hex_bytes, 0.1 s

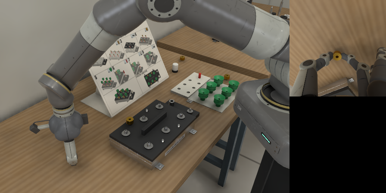R -236 669 645, -1 100 0, -29 0 96, 21, tips 0 -25 176, 30 119 162, 0 19 178, -30 119 162. Base. Camera 1510, 0 56 83, 100 0 0

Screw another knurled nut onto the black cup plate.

8068057B0800800800F698008008008007DC81F8008008008007E5818800800800
